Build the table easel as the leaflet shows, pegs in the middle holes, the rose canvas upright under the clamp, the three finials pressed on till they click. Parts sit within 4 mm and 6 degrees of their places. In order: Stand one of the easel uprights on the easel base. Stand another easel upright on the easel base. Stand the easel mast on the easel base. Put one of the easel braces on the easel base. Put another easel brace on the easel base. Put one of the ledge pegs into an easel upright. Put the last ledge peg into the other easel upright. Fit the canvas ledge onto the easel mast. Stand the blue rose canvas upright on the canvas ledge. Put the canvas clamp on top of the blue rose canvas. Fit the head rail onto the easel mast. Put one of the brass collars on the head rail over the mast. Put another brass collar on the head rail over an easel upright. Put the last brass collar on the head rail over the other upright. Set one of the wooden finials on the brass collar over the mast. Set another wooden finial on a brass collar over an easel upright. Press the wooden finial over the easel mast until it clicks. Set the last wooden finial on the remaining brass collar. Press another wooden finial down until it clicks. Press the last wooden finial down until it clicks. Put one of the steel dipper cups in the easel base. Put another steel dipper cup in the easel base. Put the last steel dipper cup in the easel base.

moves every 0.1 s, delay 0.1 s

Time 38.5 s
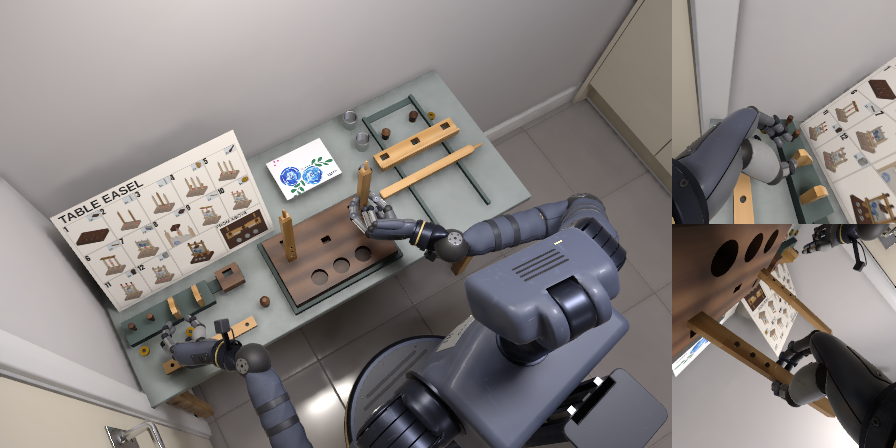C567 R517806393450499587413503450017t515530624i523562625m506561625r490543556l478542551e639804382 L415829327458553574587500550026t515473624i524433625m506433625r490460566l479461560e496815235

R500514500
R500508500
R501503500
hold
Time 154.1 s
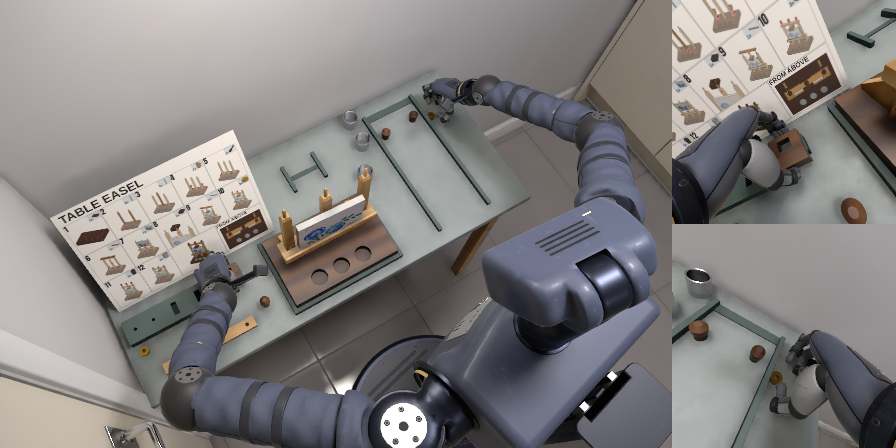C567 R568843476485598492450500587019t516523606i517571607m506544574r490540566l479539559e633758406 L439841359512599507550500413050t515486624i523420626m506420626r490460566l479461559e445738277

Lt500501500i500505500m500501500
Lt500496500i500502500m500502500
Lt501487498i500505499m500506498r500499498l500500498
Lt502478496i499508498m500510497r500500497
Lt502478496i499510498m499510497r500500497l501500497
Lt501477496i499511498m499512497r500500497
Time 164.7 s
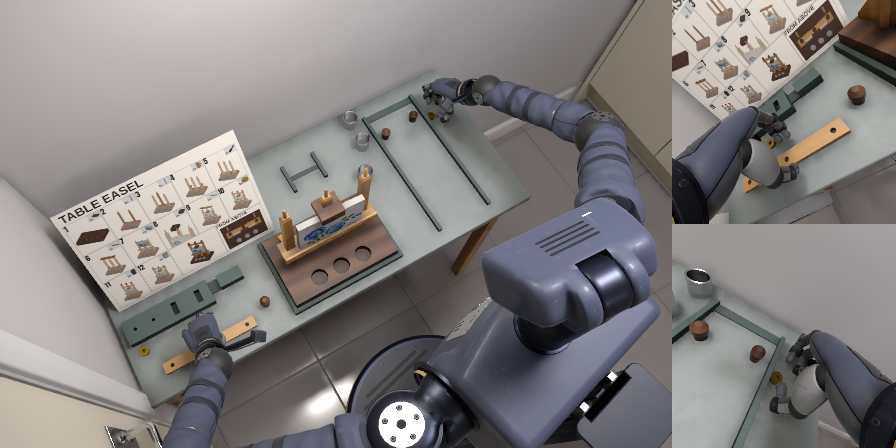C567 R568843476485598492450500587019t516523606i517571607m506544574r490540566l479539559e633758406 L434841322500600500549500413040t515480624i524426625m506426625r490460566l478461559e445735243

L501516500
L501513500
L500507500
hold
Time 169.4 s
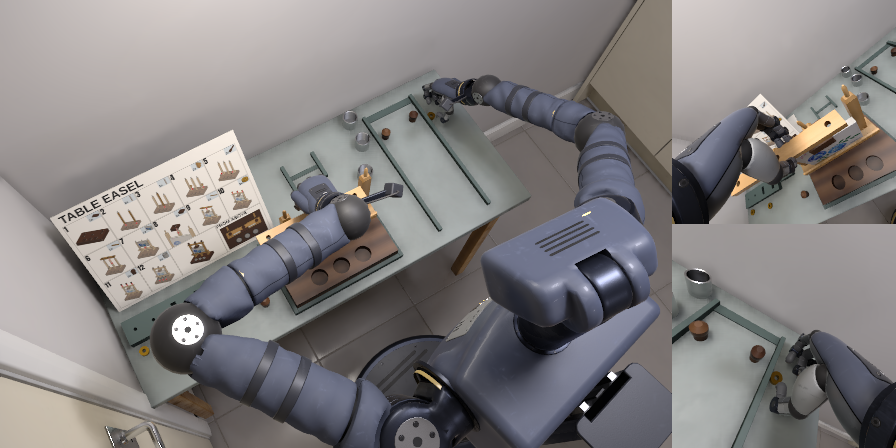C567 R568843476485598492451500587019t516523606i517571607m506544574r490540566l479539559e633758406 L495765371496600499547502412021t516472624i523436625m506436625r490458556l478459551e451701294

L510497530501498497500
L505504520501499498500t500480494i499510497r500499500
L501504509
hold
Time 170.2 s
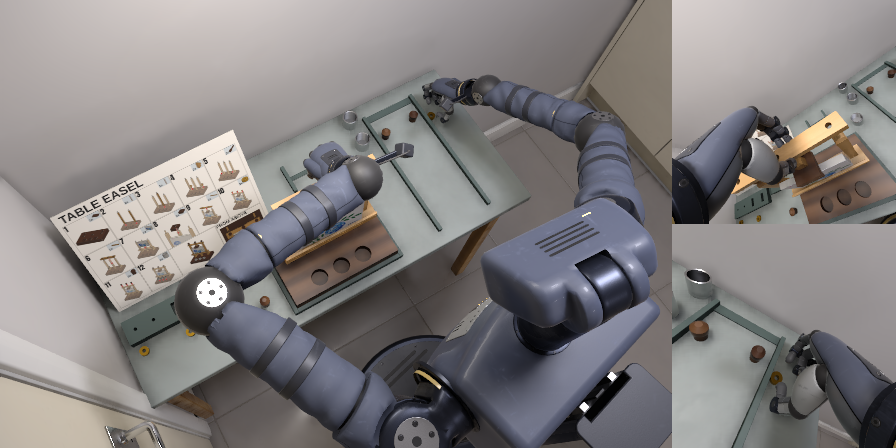C567 R568843476485598492450500587019t516523606i517571607m506544574r490540566l479539559e633758406 L501763384500600500550501413021t515472624i523436625m506436626r490457556l478459551e456702305

L500509500498499502500
L501510500
L501508499
L500507499
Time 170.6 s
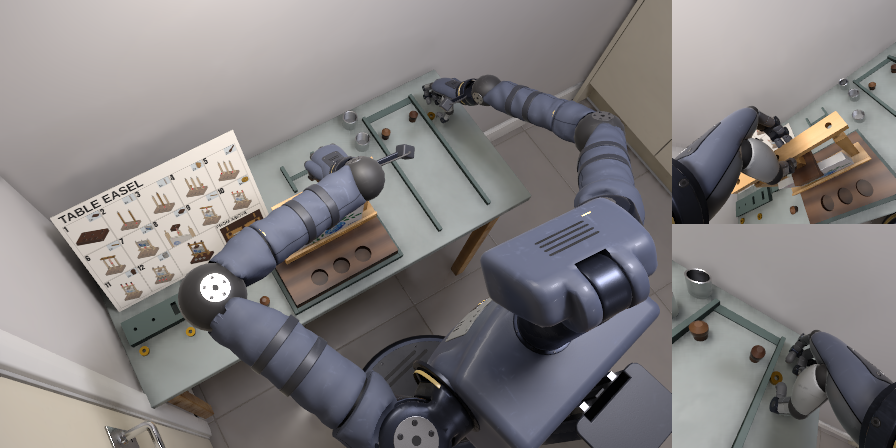C567 R568843476485598492450500587019t516523606i517571607m506544574r490540566l479539559e633758406 L501767385498600499551500414021t515472624i523436625m506436626r490457556l478459551e457703307

L500508500e501501502
L500510500
L500511500
L500512500t502480494m499512495
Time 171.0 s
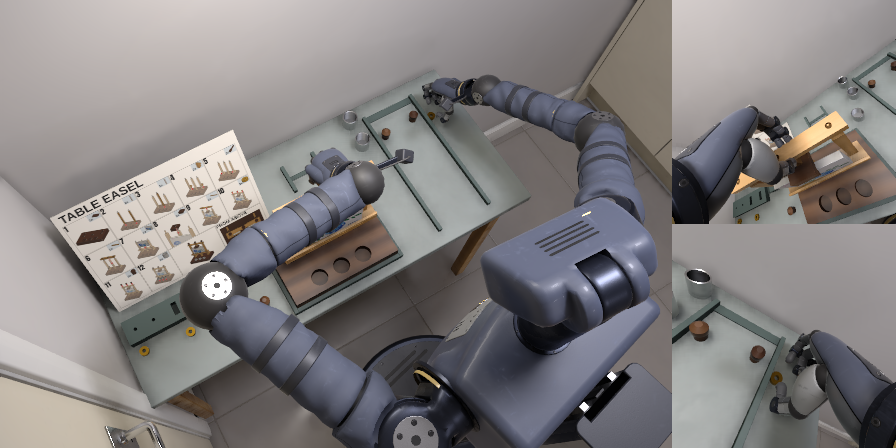C567 R568843476485598492450500587019t516523606i517571607m506544574r490540566l479539559e633758406 L501771384498600499551500414021t515472624i523436625m506436626r490457556l478459551e457705308

L500511499
L500506499
hold
hold
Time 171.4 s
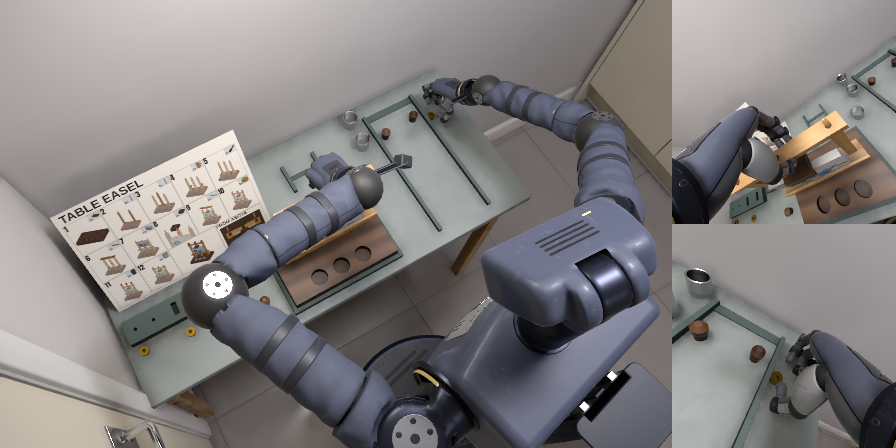C567 R568843476485598492450500587019t516523606i517571607m506544574r490540566l479539559e633758406 L501775385498600499551500414021t515472624i523436625m506436625r490457556l478459551e457707308

hold
L500502500t502484496i499507498m500509497
Lt501495499i500502500m500503499
Lt500501500i500499500m500499500
Lt500502500i500498500m500498500
Lt500503500i500497500m500497500
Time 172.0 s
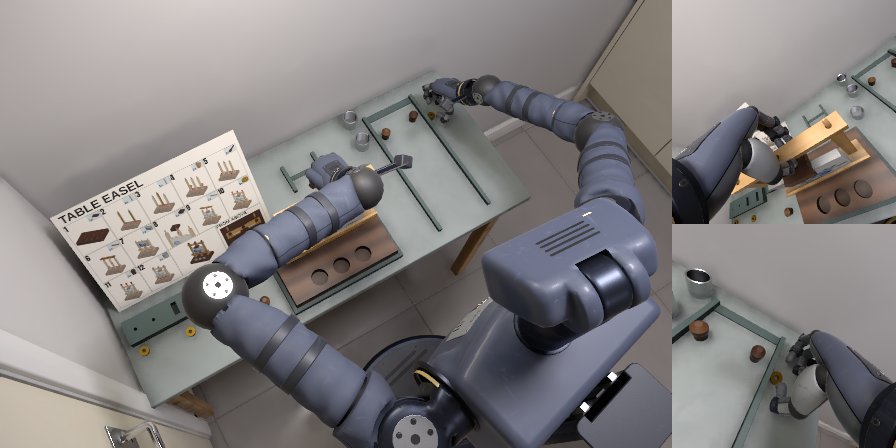C567 R568843476485598492450500587019t516523606i517571607m506544574r490540566l479539559e633758406 L501775385498600499551500414023t515473624i524436625m506436626r490457556l478459551e457707308

Lt500504500i500496500m500496500
Lt500506500i500493500m500492500r500501502l500500503
Lt500504500r500502506l500501503
Lr500501504l501502506
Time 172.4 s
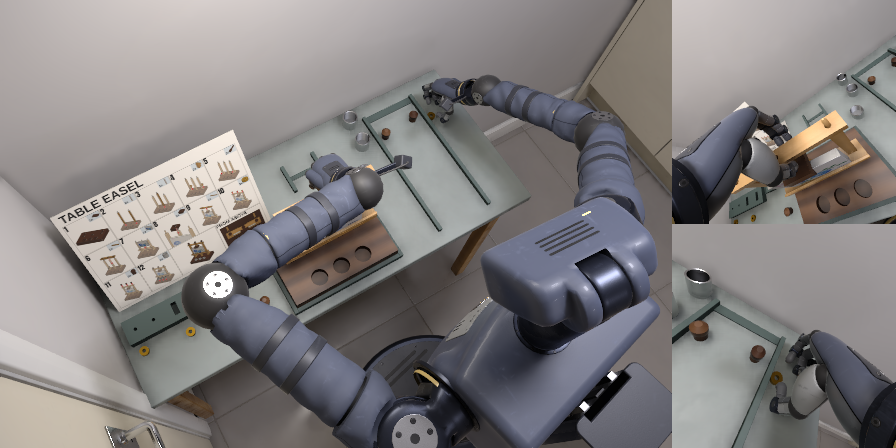C567 R568843476485598492450500587019t516523606i517571607m506544574r490540566l479539559e633758406 L501775385498600499551500414032t515478624i524431625m506430626r490458557l478459551e457708308

Ll500501504
Lr500500502l500500503
Ll500500502
Lr500500502
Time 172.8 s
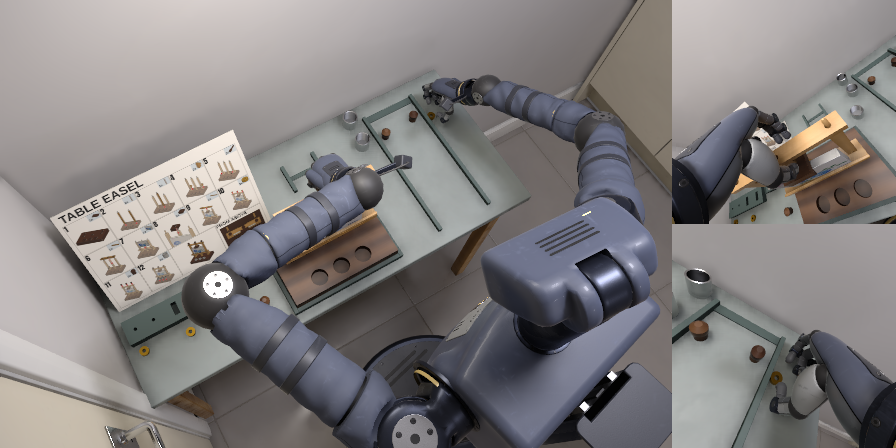C567 R568843476485598492450500587019t516523606i517571607m506544574r490540566l479539559e633758406 L501775385498600499551500414038t515480624i524427625m506426626r490459562l478460557e457707309

Lr500500502
Lr500500502l501500501
L500498500r500500502
L500492500
L500486500r500501501
L500482499r500501501l500501501
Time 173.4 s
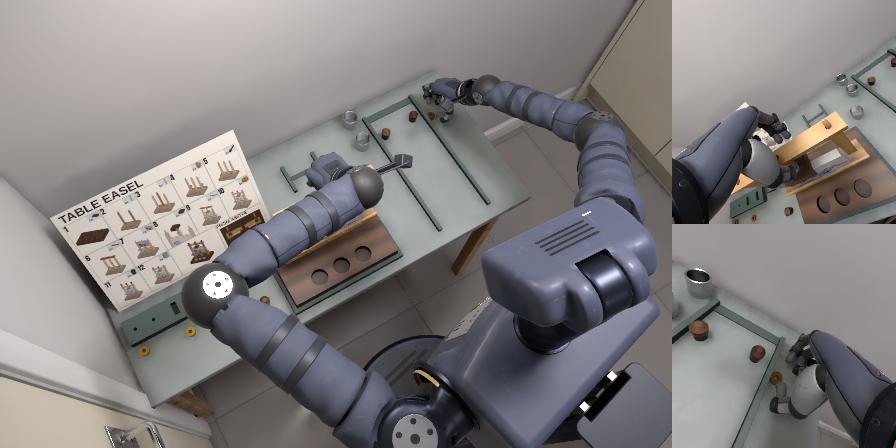C567 R568843476485598492450500587019t516523606i517571607m506544574r490540566l479539559e633758406 L501774385498600499551500414038t515480624i524427625m506426626r490459565l479460559e457707308

L500481499
L499483500
L500486500e501490498
L500491500e502490499
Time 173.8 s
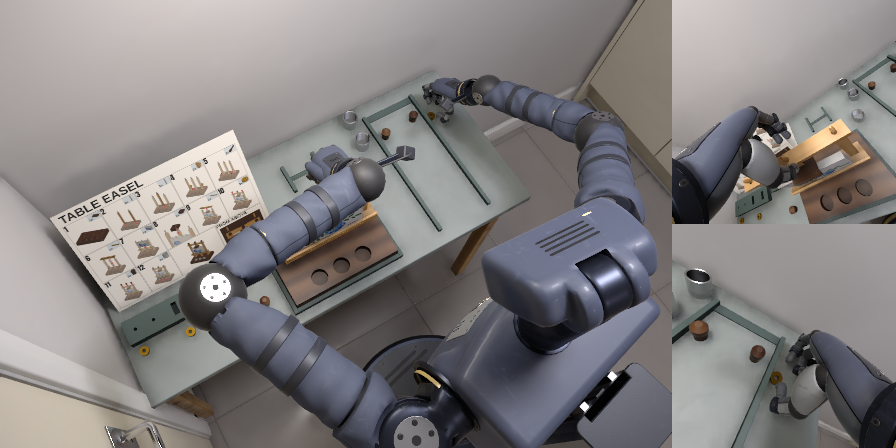C567 R568843476485598492450500587019t516523606i517571607m506544574r490540566l479539559e633758406 L501766384498600499550500414038t515480624i524427625m506426626r490460566l478461560e457703307

Le501497500
hold
hold
hold
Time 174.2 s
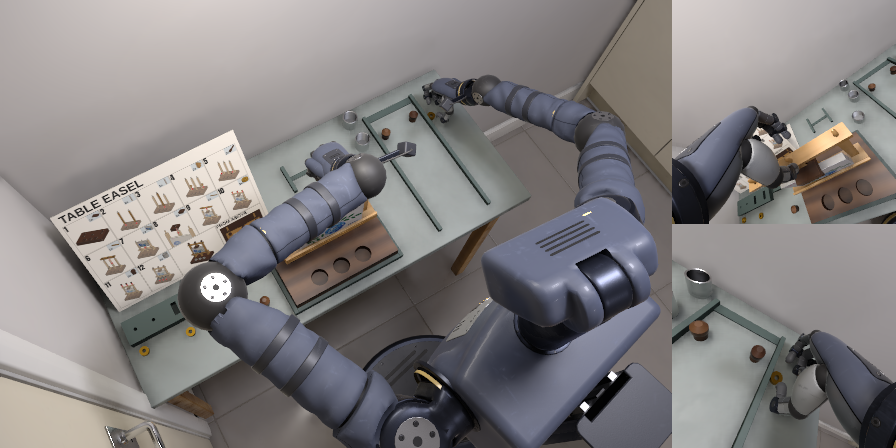C567 R568843476485598492450500587019t516523606i517571607m506544574r490540566l479539559e633758406 L501764384498600499551500414038t515480624i524427625m506426626r490460566l478461560e458701307

hold
Li500498501m500501499
Lt500507501i498490502m500510495
Lt500519501i496479501m499522479
Lt500527500i495476499m500528461
Lt500525498i494478497m501518457
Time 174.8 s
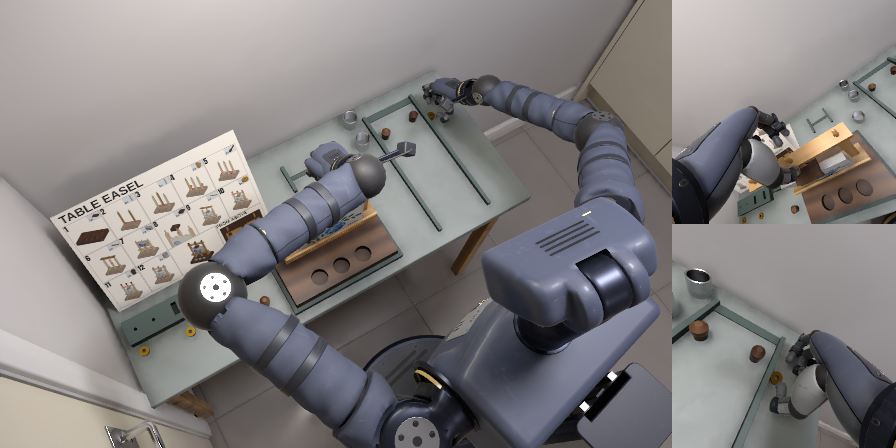C567 R568843476485598492450500587019t516523606i517571607m506544574r490540566l479539559e633758406 L501764384498600499551500414042t515484625i523421627m506433622r490460566l478461560e457701307

Li495487497m501507473
hold
Lm500500497
Lm500500498
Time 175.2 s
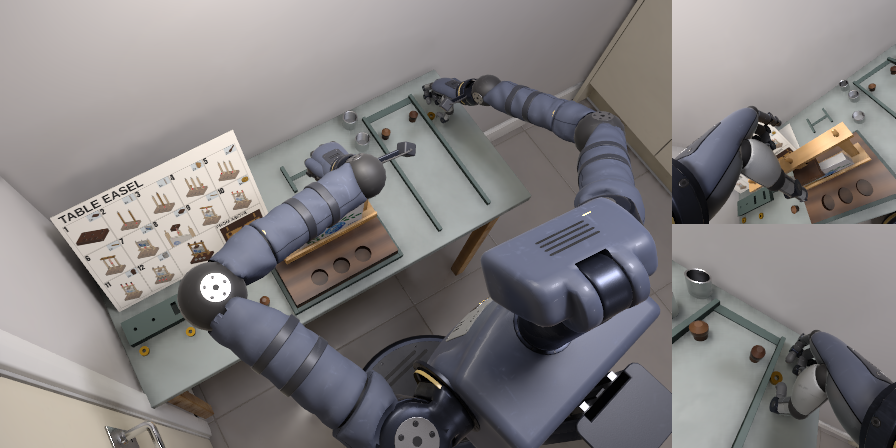C567 R568843476485598492450500587019t516523606i517571607m506544574r490540566l479539559e633758406 L501764384498600499551500414071t515512623i515394624m506456576r490460566l478461560e457701307

L495503497500499500500t501487502i500508502
L487507492500496500500t501484500i500512502
L478511486500493500500t500485498i500512501
L468512480500489500500t500490492i500512494
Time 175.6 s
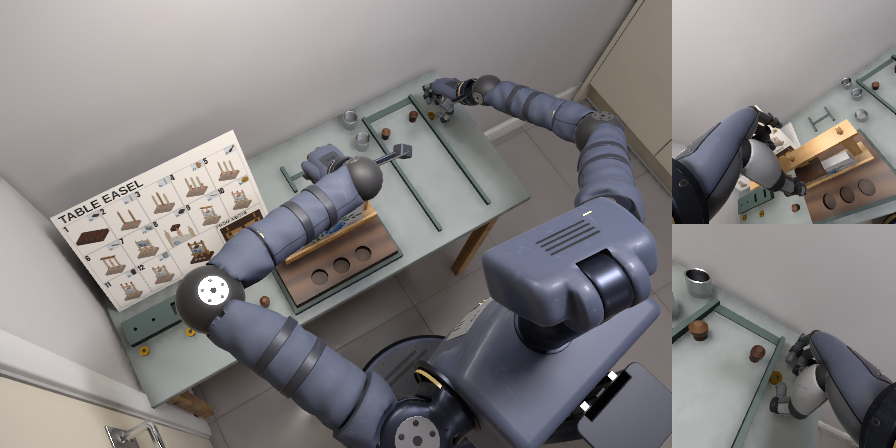C567 R568843476485598492450500587019t516523606i517571607m506544574r490540566l479539559e633758406 L498765383498600499553500415057t515501625i515402626m506456575r490460566l478461560e456702305

L461512475501487501500t501488484i500511489e485504473
L458511473501485501500t501490486i501512483e485502470
L459511472501484501500t501489490i501510488e487505471
L460514471500483502500t500491496i501510493e488508472
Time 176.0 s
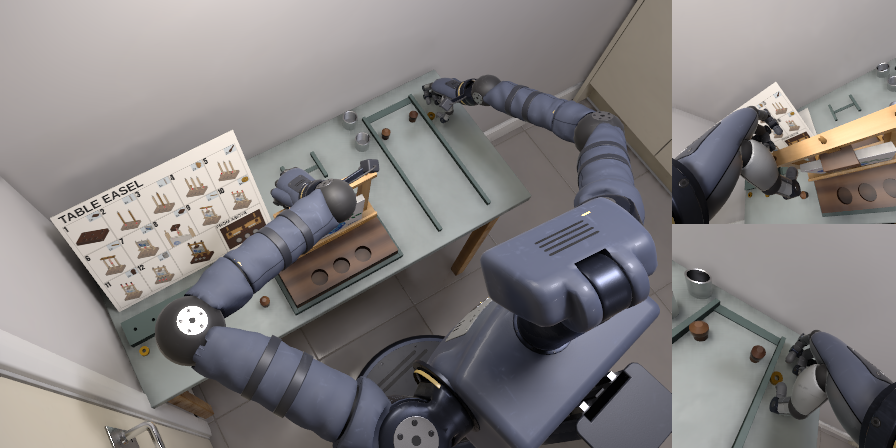C567 R568843476485598492450500587019t516523606i517571607m506544574r490540566l479539559e633758406 L484770374497600499566501425036t517487613i515417617m506456575r490460566l478461560e450704294

L461517471500483502500t500496498i500503498e490510474
L463520472501483502500t500497500i501504500e492511477
L465524472501482501500t500499500e493514479
L466528472500482501500i500503500e494516481
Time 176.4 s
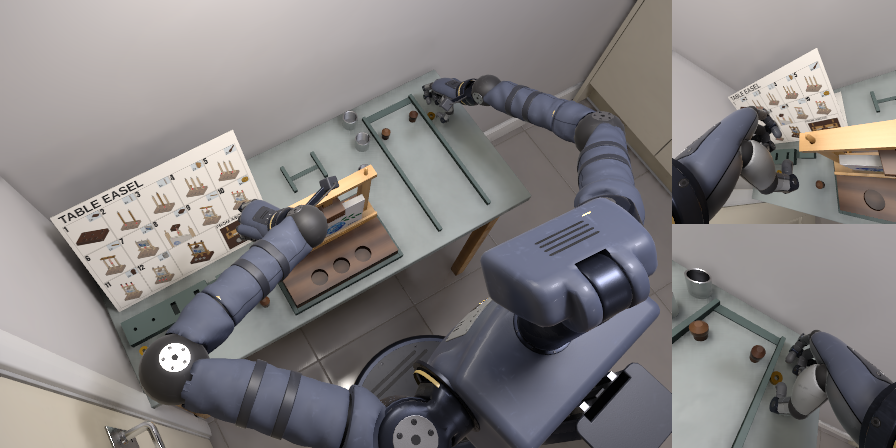C567 R568843476485598492450500587019t516523606i517571607m506544574r490540566l479539559e633758406 L465778360495600500585504447022t517478606i517427607m506456574r490460566l478461560e445708282

L468531473500482501500t500501499e495517483
L470533475500482501500t500497499i500505498m500500498r500500498l501499498e497519488
L471535476500482501500t500499500i500501500m500500499r500499500l501500500e498519491
L471537477501483500500i500499501m500500501r500500501e499519490
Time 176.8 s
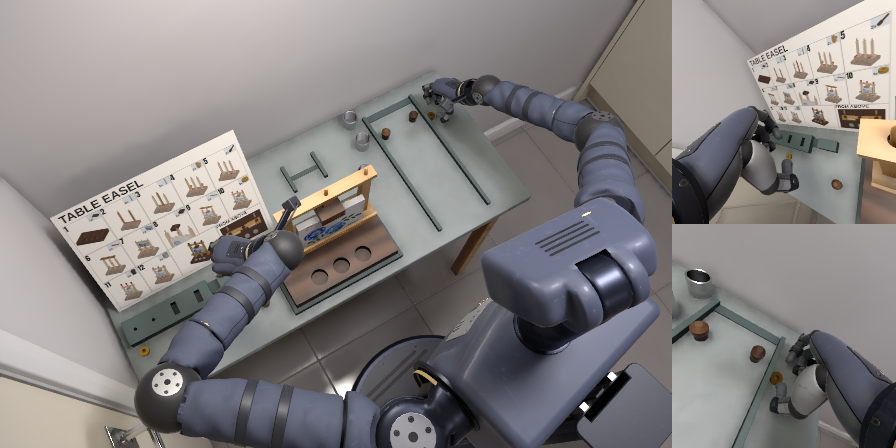C567 R568843476485598492450500587019t516523606i517571607m506544574r490540566l479539559e633758406 L450791348495600499596505472019t517477606i517430607m506456574r490460565l479461559e443716274

L473538479501483500500m500500501l500500501e499519492
L473539480501483500500i500499500e500519495
L474540481501484499500e501519497
L474541482501484499500e502520500
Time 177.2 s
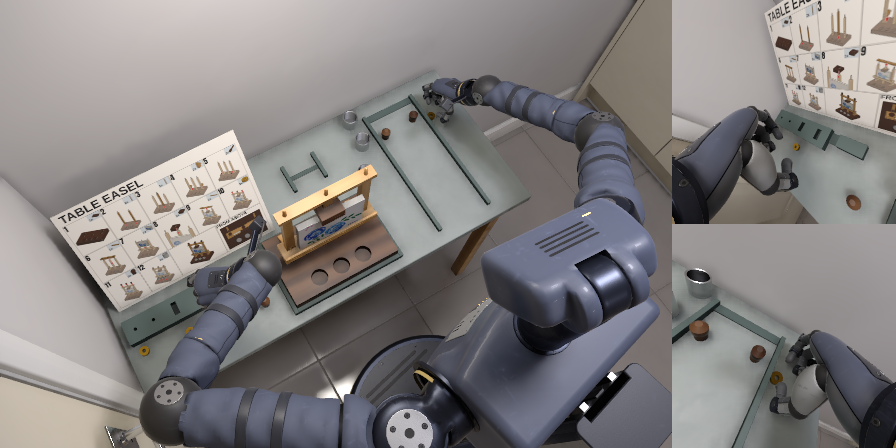C567 R568843476485598492450500587019t516523606i517571607m506544574r490540566l479539559e633758406 L438808339495600499600505499018t517476606i517430608m506457574r490460566l479461560e442725271

L474541483500484499500e503522502
L474541484501484499500e504522504
L475540485501485499500e505523506
L478538487501487499500e505520507
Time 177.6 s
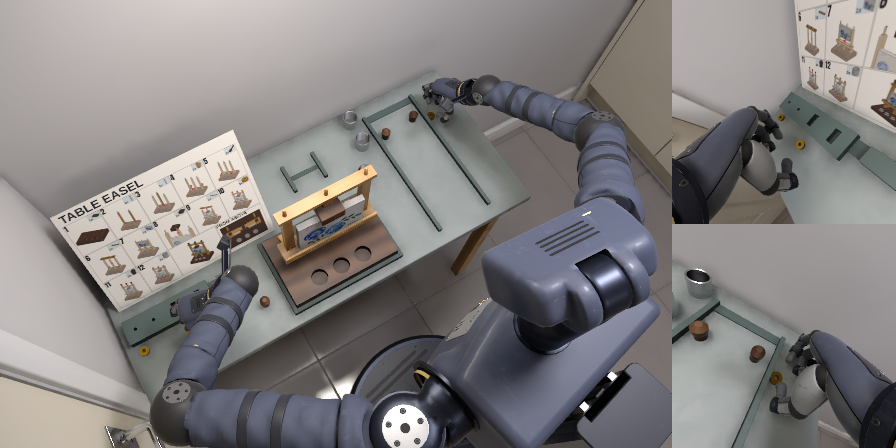C567 R568843476485598492450500587019t516523606i517571607m506544574r490540566l479539559e633758406 L426827331498600499597502523018t517476606i517430608m506456574r490460566l479461560e444734271

L482532491501489499500
L487524494501492499500
L493515497501496500500
hold
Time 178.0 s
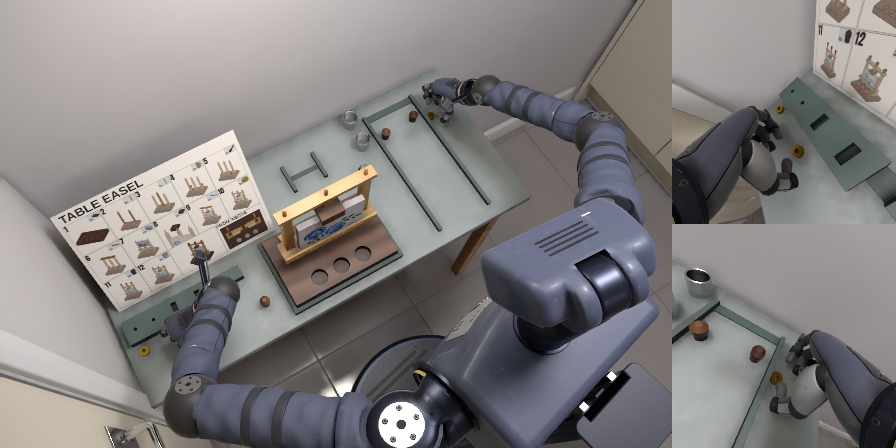C567 R568843476485598492451500587019t516523606i517571607m506544574r490540566l479539559e633758406 L418840327500600500592500538018t517476606i517430608m506456574r490460566l479461560e446743275

L500500500
hold
hold
L500509500
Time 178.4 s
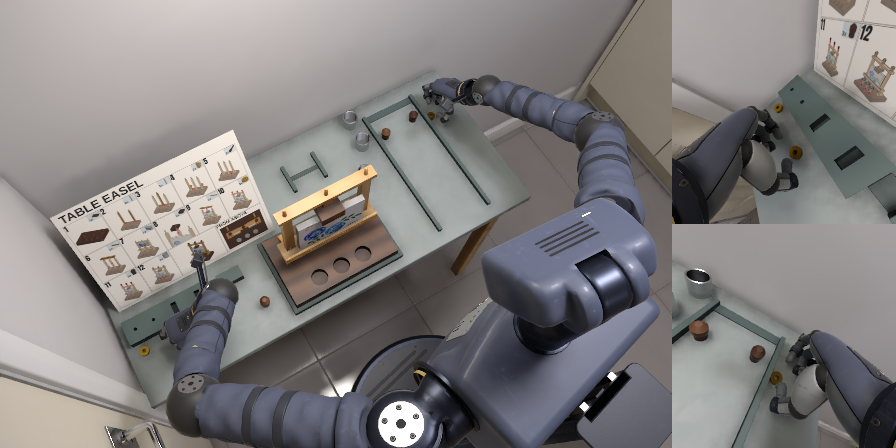C567 R568843476485598492450500587019t516523606i517571607m506544574r490540566l479539559e633758406 L417843327500600501591500540018t517476606i517430608m506456574r490460566l479461560e446744275

L500519500499500500500
L500522500
L500518501
L500510500
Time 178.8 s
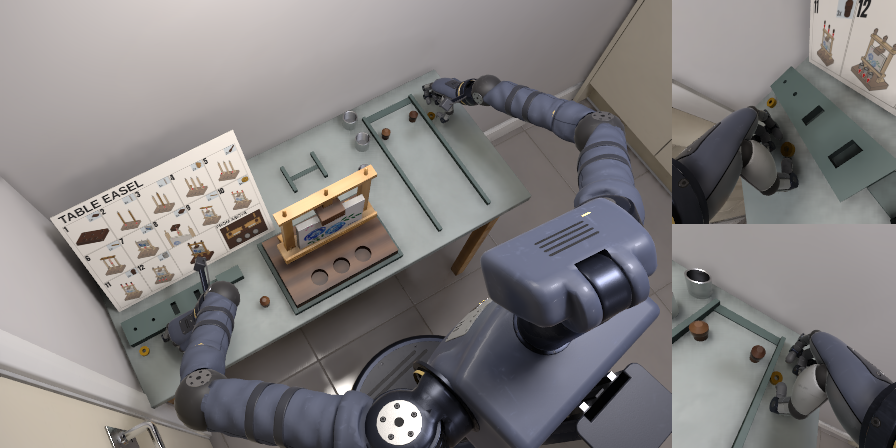C567 R568843476485598492450500587019t516523606i517571607m506544574r490540566l479539559e633758406 L417850327500600500591500540018t517476606i517430608m506456574r490460566l479461560e448748277

hold
hold
L500501500t501496500i500503501
Lt501495500i500504501
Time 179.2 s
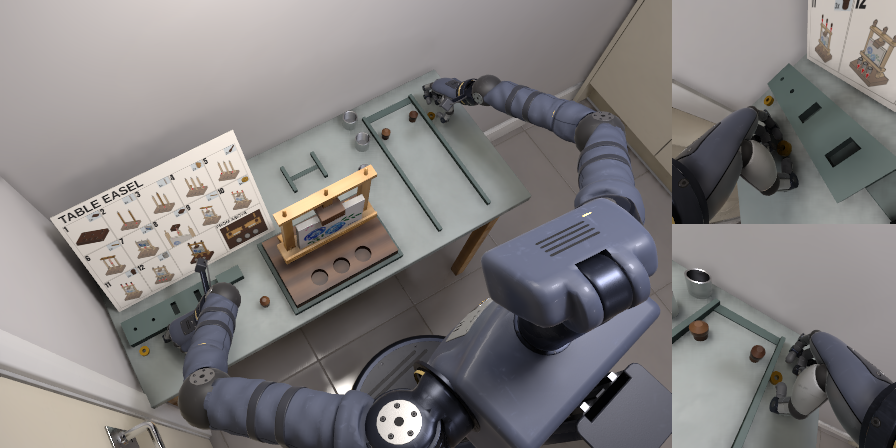C567 R568843476485598492450500587019t516523606i517571607m506544574r490540566l479539559e633758406 L417852327500600500591501540018t517476606i517430607m506456574r490460566l479461560e449750278

hold
Li500505500
Lt500499500i500505500
Lt500498500i501505500
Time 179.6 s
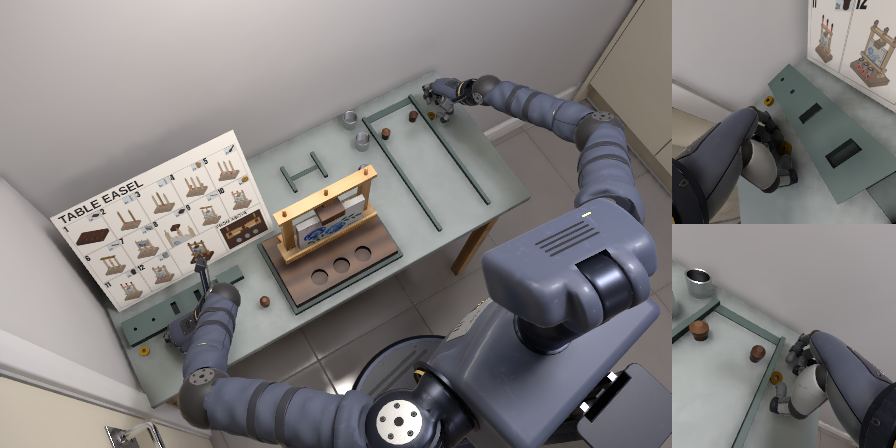C567 R568843476485598492450500587019t516523606i517571607m506544574r490540566l479539559e633758406 L417852327499600500591501540011t517472606i518435607m506457574r490460566l479461560e449750278

Lt500498500i500504500
Lt500501500i500501500
Lt500498499i500502499m500500498r500500498l500500498
Lm500500497r500500497l501500497
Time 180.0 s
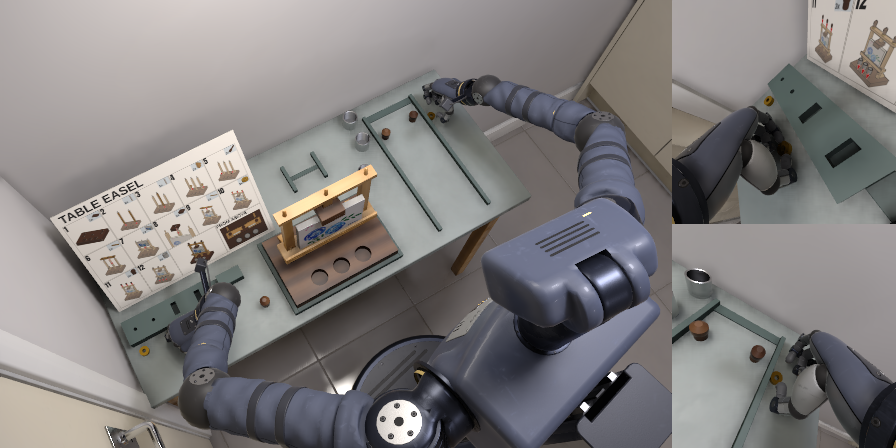C567 R568843476485598492450500587019t516523606i517571607m506544574r490540566l479539559e633758406 L417852327499600500591501540009t517471606i518437607m506457574r490460566l479461560e449750278

Lt500496499i500504499m500500497r500500497
Lm500500497r500500497l501500497
Lm500500497r500500497
Lt500497499m500500497r500500497l500500498
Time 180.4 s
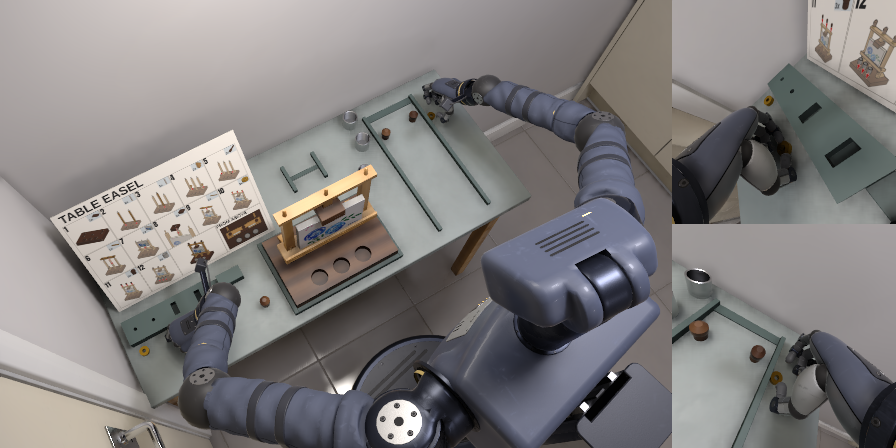C567 R568843476485598492450500587019t516523606i517571607m506544574r490540566l479539559e633758406 L417852327499600500591501540008t518470606i518438607m506457570r490460562l479461556e449750278

Lm500500497r500500497l500500498
hold
L500497500i501504499m500500497r500499498l500499498
L501492500
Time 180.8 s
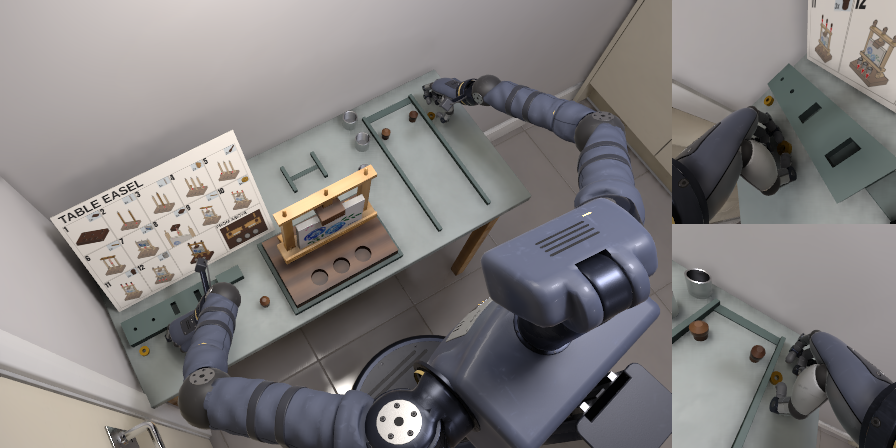C567 R568843476485598492450500587019t516523606i517571607m506544574r490540566l479539559e633758406 L417852327500600500592501540007t518469606i518437608m506457567r490460559l479461554e449750278

L502484502500502500500e495487496
L506477505500505500500m500499499r500499499l500499499e493482494
L511468508500509500500e492480491
L517462512501512500500e491476488
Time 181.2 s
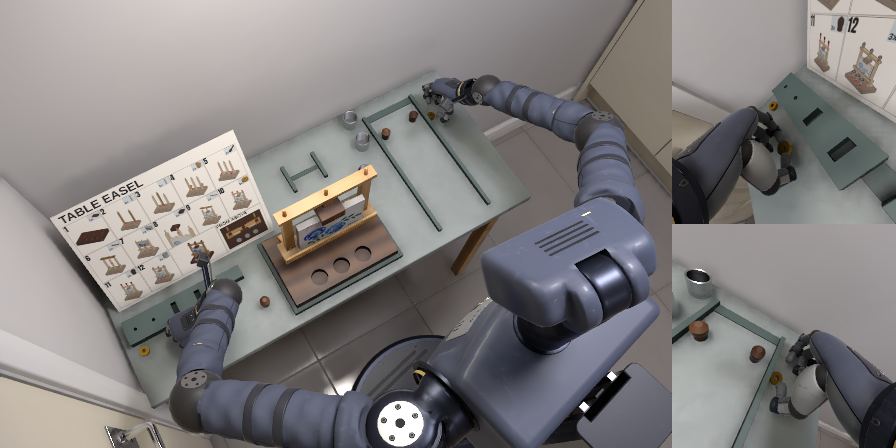C567 R568843476485598492450500587019t516523606i517571607m506544574r490540566l479539559e633758406 L419844329500600500594501535007t518469606i518437608m506456564r490459558l478459552e447745277

L520457514501514500500e492475488
L523456514501516500500e493474488
L524455515502516500500e494474489
L526456515501516499500e496478491
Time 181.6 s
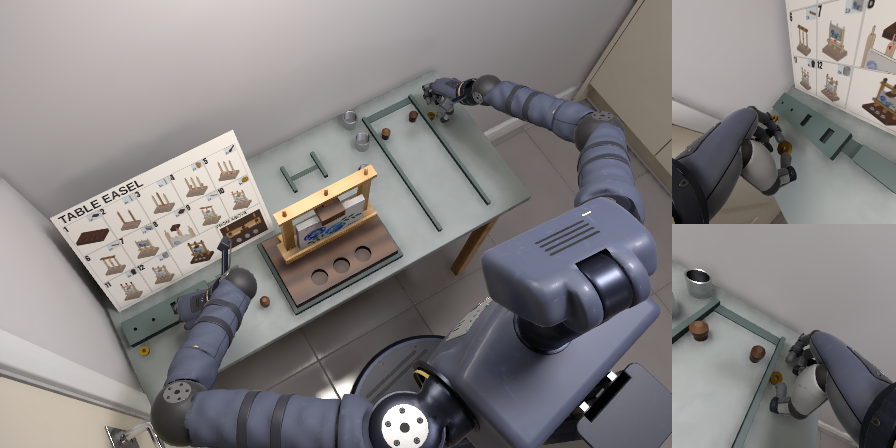C567 R568843476485598492450500587019t516523606i517571607m506544574r490540566l479539559e633758406 L429825335499600502599501513008t518469606i518437608m506456564r490459558l478459552e443734271

L527456516501516499500e497479492
L527457516501516499500e498479495
L528459515501517498500e499479497
L529459516501517498500e498480498
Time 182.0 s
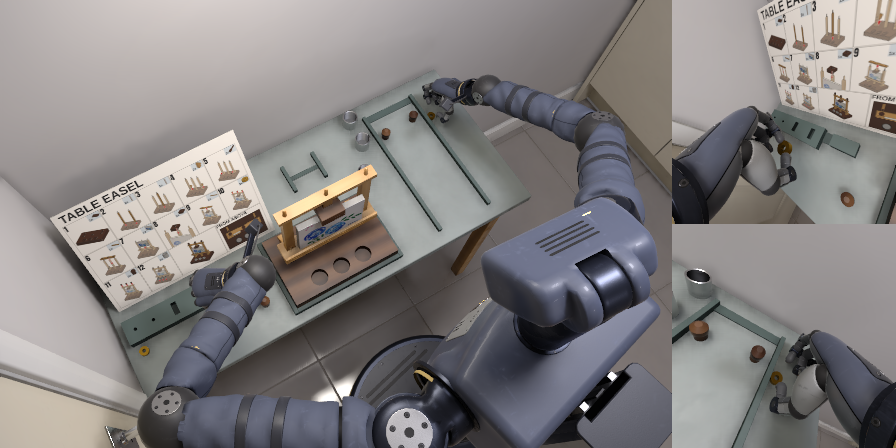C567 R568843476485598492450500587019t516523606i517571607m506544574r490540566l479539559e633758406 L441805342501600504599500488008t518469606i518437608m506456564r490459558l478459552e442724268

L530460517501516499500e500480501
L531461518501516499500e501481505
L532463519501517498500e502482507
L533464520501517498500e503482511
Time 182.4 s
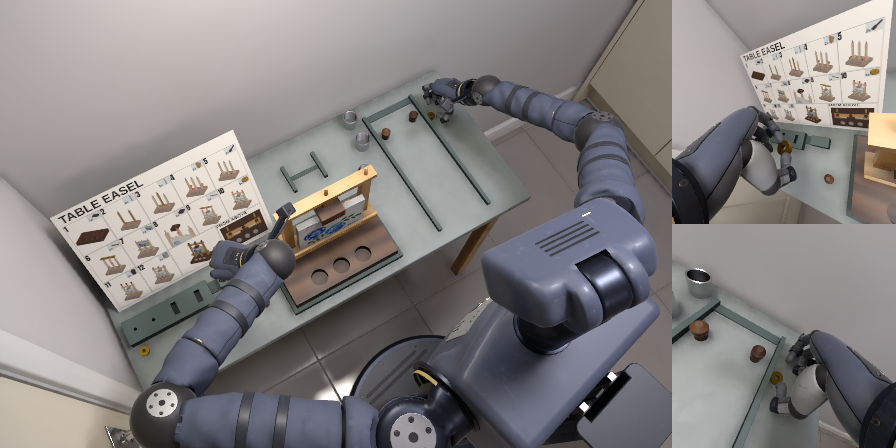C567 R568843476485598492450500587019t516523606i517571607m506544574r490540566l479539559e633758406 L453790348503600505594499467008t518469606i518437608m506456564r490459558l478459552e442715268

L534466521501516499500e503483514
L536468523500517499500e504483518
L537471525500517500500e506484523
L538474527500517500500e508486527
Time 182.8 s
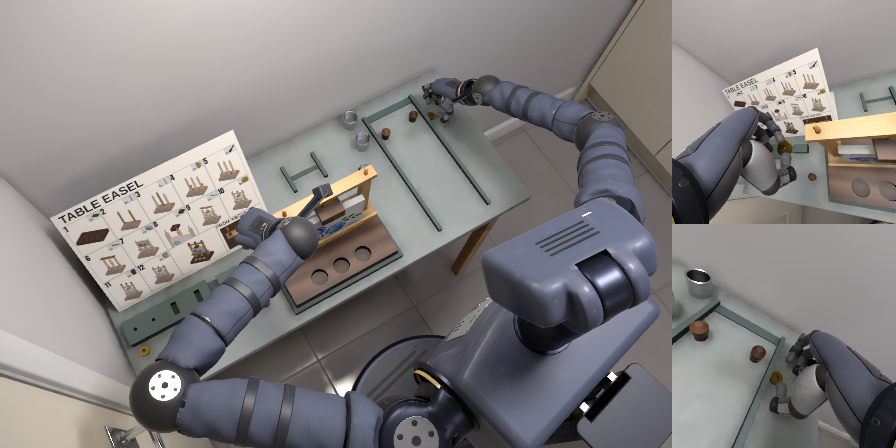C567 R568843476485598492450500587019t516523606i517571607m506544574r490540566l479539559e633758406 L470773359506600504580498441008t518469606i518437608m506456564r490459558l478459552e444707274

L539480530499517501500e510487532
L539486532499517502500e514489538
L537494533499515503500e515494539
L532502531499513503500e516499537
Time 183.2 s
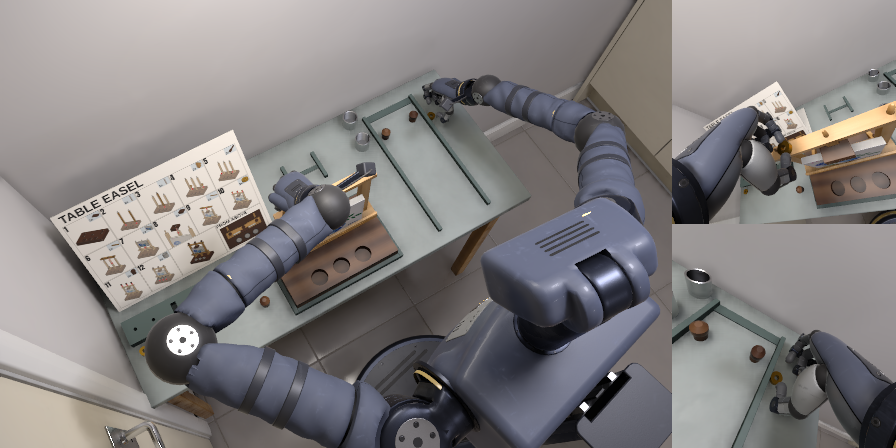C567 R568843476485598492450500587019t516523606i517571607m506544574r490540566l479539559e633758406 L487765372504600501563499422008t518469606i518437608m506456564r490459558l478459552e448701289

L523509522499509503500e513502528
L513513513500506502500
L505509505
hold
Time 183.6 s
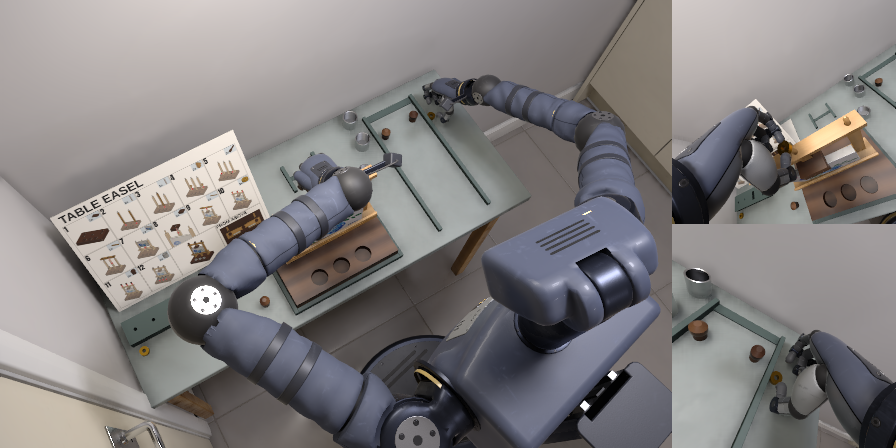C567 R568843476485598492450500587019t516523606i517571607m506544574r490540566l479539559e633758406 L496768381500600499553499415008t518469606i518437608m506456564r490459558l478459552e454702302

hold
hold
R500510501499500500500
R500520501
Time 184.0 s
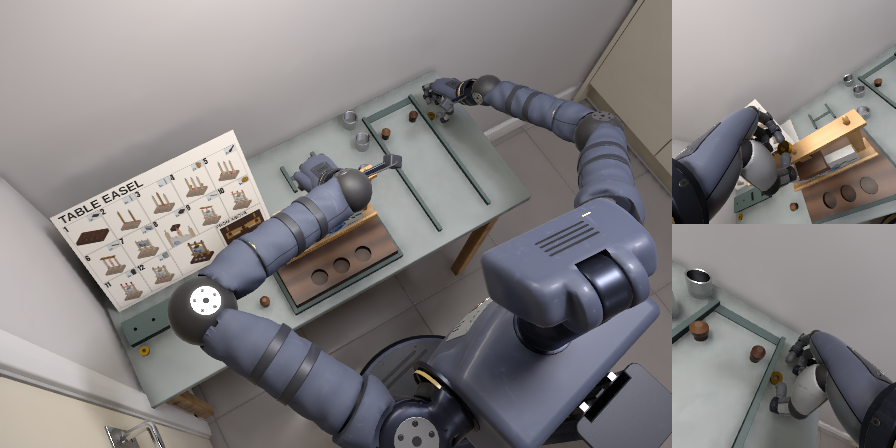C567 R568843476485598492450500587019t516523606i517571607m506544574r490540566l479539559e633758406 L496769381500600500552500415008t518469606i518437608m506456564r490459558l478459552e454703302

R499522500
R500519501 Lt501498499i501505497r499499500
R500511501
hold
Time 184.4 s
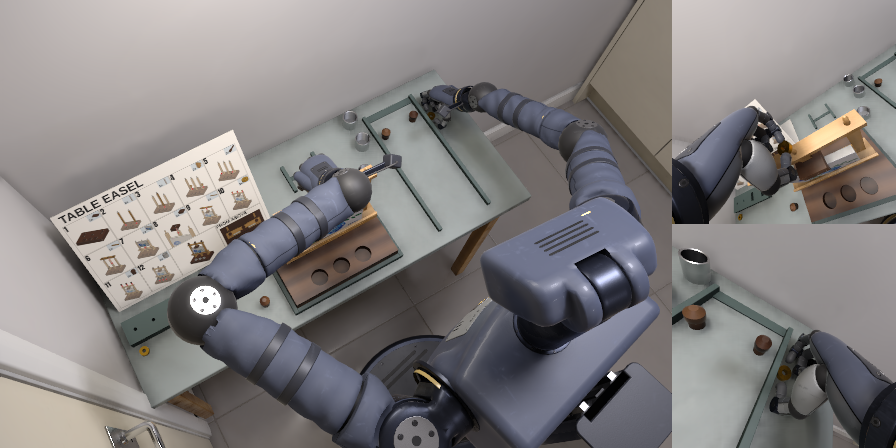C567 R568851477485598491450501587019t516523606i517571607m506544574r490540566l479539559e627763404 L496769381500600500552500415008t518469606i518437608m506456564r490458558l478459552e454703302

Ri500500501
Rt501503501i501496501 L500500501
Rt501504501
Ri500495500
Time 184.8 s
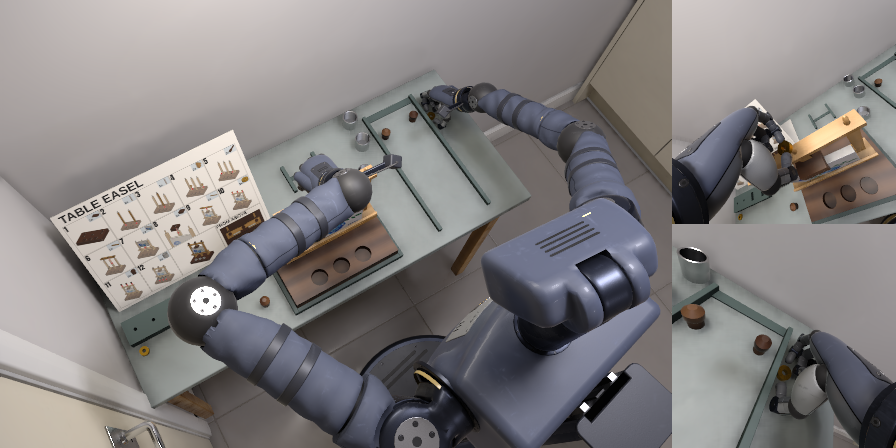C567 R568852477485598491450500587018t517524606i517570608m506544574r490540566l479539560e626764404 L496769381500600500553500415008t519469606i518438607m506456564r490458558l478459552e454703302

Rt500503500i500495500
Ri500495500
Rt500503500i501495500
Rt500503500i501495500
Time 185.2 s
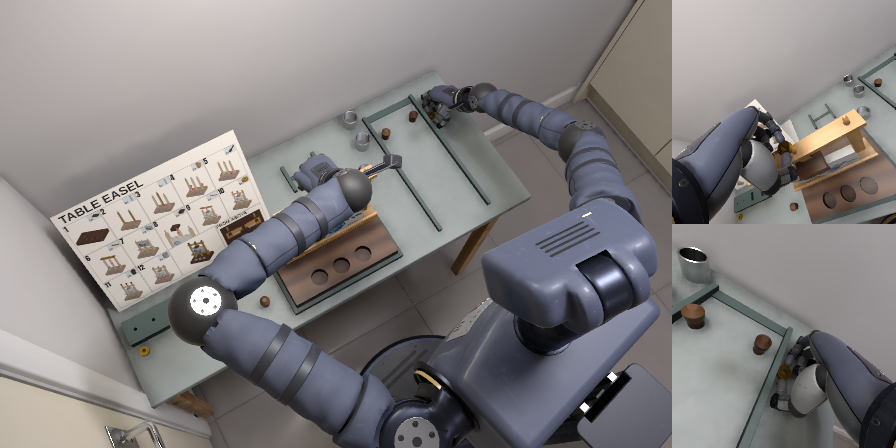C567 R568852477485598491450500587012t517527606i518564608m506544574r490540566l479539560e626764404 L496769381500600500552500415008t519469606i518438607m506456564r490458558l478459552e454703302

R500502499t500499500i500499500
Rt500501499i500498499m500500499l500500499
Rt500503499i500497498m500500497r500500497l500500497
L500501500
Ri500496499m500500497r500500497l501500497 L499504501501500501500
Rt500502499m500500497r500500497l501500498 L499507501
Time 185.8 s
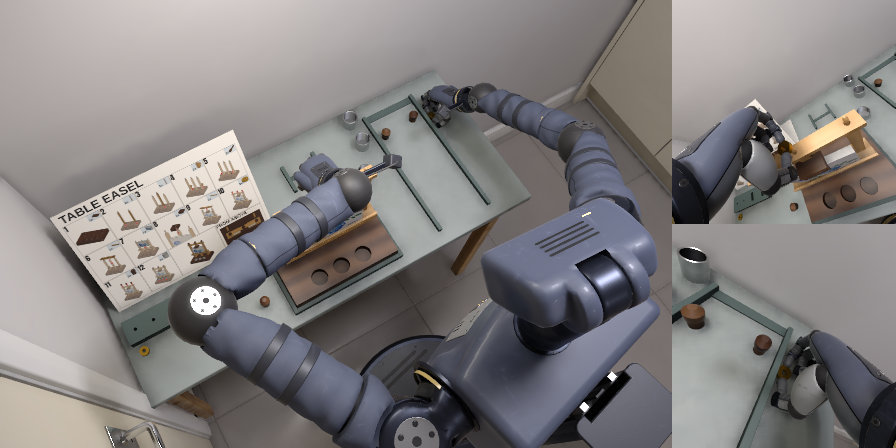C567 R568852477485598491451500587009t518529606i518562607m506544572r490540563l479539557e626764404 L496769381500600500552500415008t519469606i518438607m506456564r490458558l478459552e454703302

L499508501
Rt500502499m500500497r500500497l500500498 L500507501
L500507501
Rm500500497r500501498l500501498 L500508500
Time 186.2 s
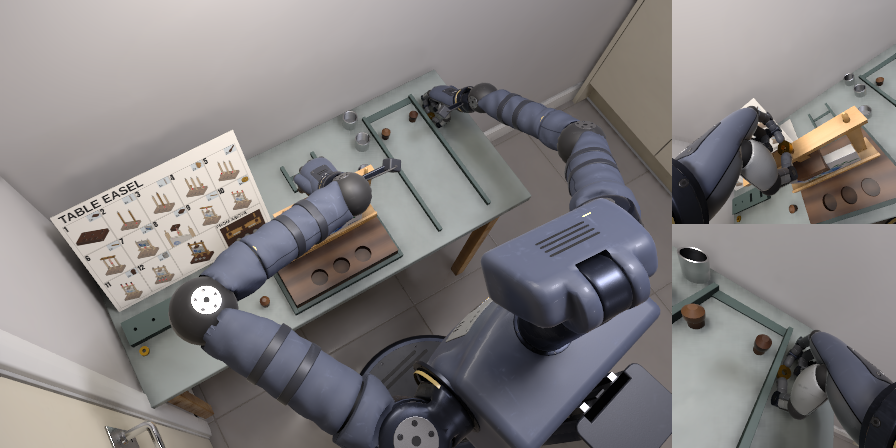C567 R568852477485598491450500587008t518530606i518562608m506544569r490540560l479539555e626764404 L496772381499600501552501415008t519469606i518438607m506456564r490458558l478459552e454705303

L500509500
Ri501495498m500501498l500501499 L500509500
Rm500501498r499501499l500501499
hold
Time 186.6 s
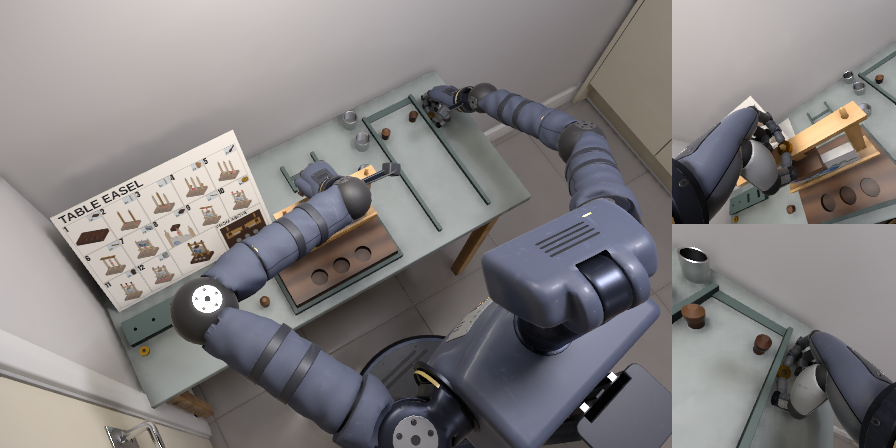C567 R568852477485598491450500587008t518530606i518562608m506544566r490541559l479540553e626764404 L496776381499600501552501415008t519469606i518438607m506456564r490458558l478459552e454707303

L500500501
hold
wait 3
R500498500 Lt499499499i500502499
R500493499 Lt501500500i500501500
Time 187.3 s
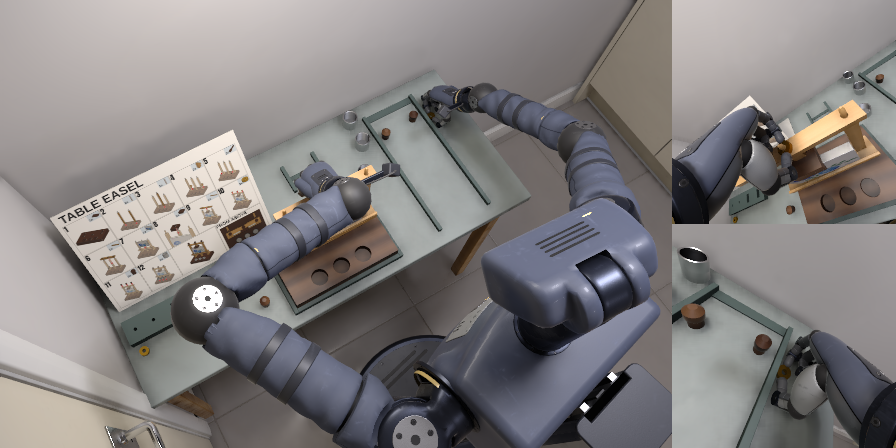C567 R568852477485598491450500587009t518530606i518562608m506545564r490541558l478541552e626764404 L496776381499600501552501415008t519469606i518438607m506456564r490458558l478459552e454707303

R498485497i501496499r500501499 Lt500502500i500499500
R495479493t499500499i500497499m500499502r500501500l500500501 L500500499t500504501i500497500
R491473484499498500500r500500501 Lt499504500i500496500
R487468477499497501500m500499503r500500502l501499502 Lt499506500i499493500m500501503r500500502l500500502
